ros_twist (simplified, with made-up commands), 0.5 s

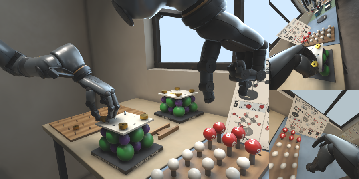R 501 -400 244, 0 0 -100, 92 -40 0, 40, tips 17 8 124, 27 84 125, 6 44 75, -13 40 67. L 424 -38 129, 0 0 -100, -65 76 0, 17, tips 17 -32 123, 25 -66 125, 6 -66 124, -13 -41 58. Base. Camera 174 -570 329, 57 80 -20, 80 -59 -8

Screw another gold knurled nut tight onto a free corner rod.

right_twist: {linear: {x: 0.000, y: 0.000, z: 0.000}, angular: {x: 0.00, y: 0.00, z: 0.00}}
right_gripper: {position: 0.039}
right_thumb: {thumb_x: 0.000, thumb_y: 0.000, thumb_z: 0.000}
right_index: {index_x: 0.000, index_y: 0.000, index_z: 0.000}
right_middle: {middle_x: 0.000, middle_y: 0.000, middle_z: 0.000}
right_ring: {ring_x: 0.000, ring_y: 0.000, ring_z: 0.000}
left_twist: {linear: {x: 0.003, y: 0.003, z: 0.000}, angular: {x: 0.00, y: 0.00, z: -1.77}}
left_gripper: {position: 0.003}
left_thumb: {thumb_x: 0.000, thumb_y: 0.000, thumb_z: 0.000}
left_index: {index_x: 0.000, index_y: 0.000, index_z: 0.000}
left_middle: {middle_x: 0.000, middle_y: 0.000, middle_z: 0.000}
left_ring: {ring_x: 0.000, ring_y: -0.002, ring_z: -0.002}
cmd_vel: {linear: {x: 0.000, y: 0.000}, angular: {z: 0.000}}
